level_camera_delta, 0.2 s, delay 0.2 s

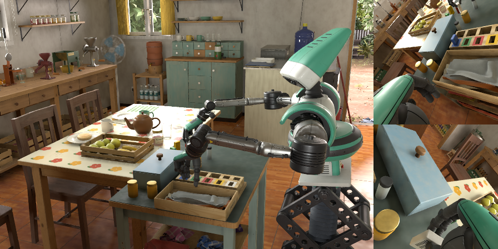R 11 692 1926, 0 100 0, -97 0 -24, 12, tips 15 32 124, 24 59 125, 7 59 125, -10 42 56, -22 41 51. L 1 590 1269, 1 100 1, 48 0 -88, 57, tips 15 -11 124, 24 -83 125, 6 -83 125, -10 -40 66, -22 -39 59. Base. Camera 1594, -1 29 96, 100 2 0

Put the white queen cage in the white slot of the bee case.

R504446492500501500488t501513496i499494498m500494498r500502499l500501499 L500500500500500500501t500500500i500500500m500500500r500500500l501500499 B500500500
